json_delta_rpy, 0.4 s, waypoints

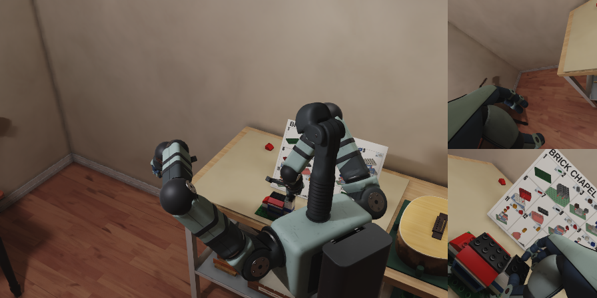R 410 -186 117, 12 10 -99, 49 -87 -3, 16, tips 15 19 91, 14 58 92, 5 38 53, -8 37 47. L 512 273 331, 0 0 -100, -100 8 0, 45, tips 13 -11 104, 20 -68 105, 5 -68 105, -8 -34 55. Base. Camera -671 702 1335, 71 -40 -58, -50 -87 -2

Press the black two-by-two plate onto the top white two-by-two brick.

{"right": {"position": {"x": -0.5, "y": 0.3, "z": -7.7}, "rotation": {"roll": 0.0, "pitch": 0.1, "yaw": -0.1}, "grip": 0.02, "thumb": {"thumb_x": 1.0, "thumb_y": 20.5, "thumb_z": -8.6}, "index": {"index_x": 4.1, "index_y": -20.4, "index_z": -11.1}, "middle": {"middle_x": 0.0, "middle_y": 0.0, "middle_z": -0.1}, "ring": {"ring_x": 0.0, "ring_y": 0.0, "ring_z": -0.1}}, "left": {"position": {"x": 0.0, "y": -0.2, "z": -0.1}, "thumb": {"thumb_x": 0.1, "thumb_y": 0.8, "thumb_z": 0.0}, "index": {"index_x": 0.0, "index_y": -0.5, "index_z": 0.0}, "middle": {"middle_x": 0.0, "middle_y": -0.1, "middle_z": 0.0}, "ring": {"ring_x": 0.0, "ring_y": 0.0, "ring_z": 0.1}}, "base": {"forward": 0.0, "left": -0.1, "turn_left": 0.0}}
